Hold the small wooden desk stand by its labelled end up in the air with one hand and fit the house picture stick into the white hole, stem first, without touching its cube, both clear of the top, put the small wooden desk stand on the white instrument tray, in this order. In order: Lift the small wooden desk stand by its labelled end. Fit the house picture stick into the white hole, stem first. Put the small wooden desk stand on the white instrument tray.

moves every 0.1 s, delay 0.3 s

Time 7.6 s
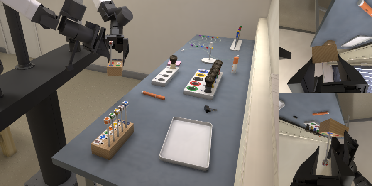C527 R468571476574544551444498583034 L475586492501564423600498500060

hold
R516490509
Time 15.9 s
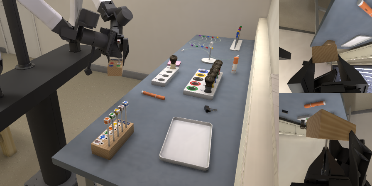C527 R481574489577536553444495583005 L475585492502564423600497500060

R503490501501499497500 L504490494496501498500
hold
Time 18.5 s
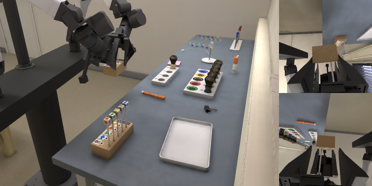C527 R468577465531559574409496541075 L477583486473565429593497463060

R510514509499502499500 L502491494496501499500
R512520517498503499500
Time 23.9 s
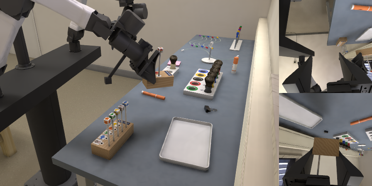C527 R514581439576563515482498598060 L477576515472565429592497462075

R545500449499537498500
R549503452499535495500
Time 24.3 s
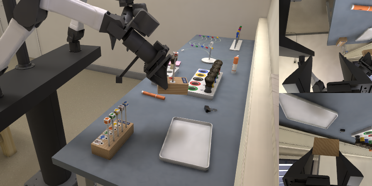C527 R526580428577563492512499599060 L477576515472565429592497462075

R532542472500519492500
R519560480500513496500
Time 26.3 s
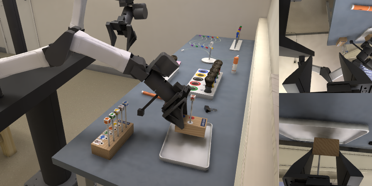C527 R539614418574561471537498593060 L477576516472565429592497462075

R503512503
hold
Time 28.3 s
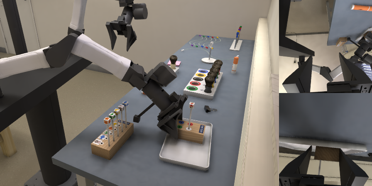C527 R533619419569566472538501593075 L477576516472565429592497462075

R483390511499502495500
R470409513500501498500
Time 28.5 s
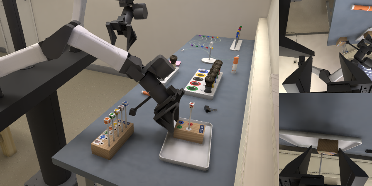C527 R531609420569567472537501593075 L477576516472565429592497462075

R464428514
R463448513
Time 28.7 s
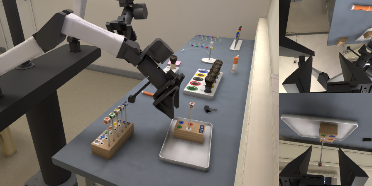C527 R531598421570565471537500593075 L477576516472565429592497462075

R468472510
hold
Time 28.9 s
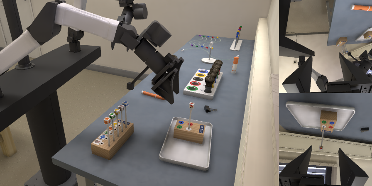C527 R529585422572563471538499593075 L477576516472565429592497462075

R484501504
hold
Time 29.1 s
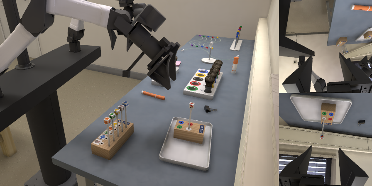C527 R525574424574561471537499593075 L477576516472565429592497462075

hold
hold
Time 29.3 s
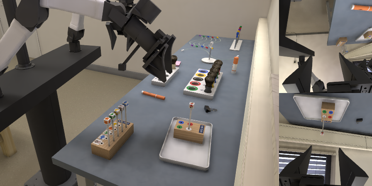C527 R523571425574562472537499593075 L477576516472565429592497462075

hold
hold
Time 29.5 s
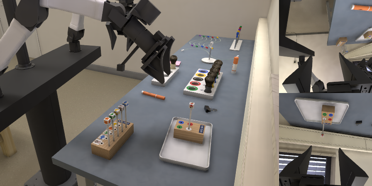C527 R521573425572563472537499593075 L477576516472565429592497462075

hold
hold
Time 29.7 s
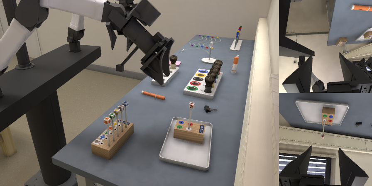C527 R521573425572564472537500593075 L477576516472565429592497462075

hold
hold
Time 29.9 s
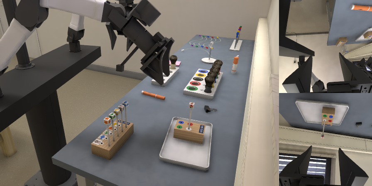C527 R521573425572564472537500593075 L477576516472565429592497462075

hold
hold
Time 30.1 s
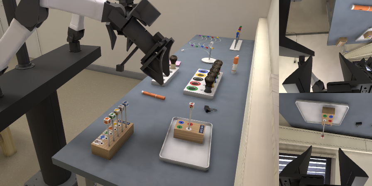C527 R521573425572564472537500593075 L477576516472565429592497462075

hold
hold
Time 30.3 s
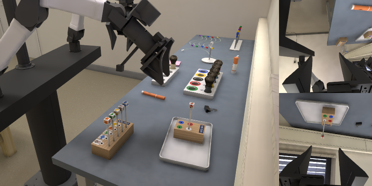C527 R521573425572564472537500593075 L477576516472565429592497462075

done
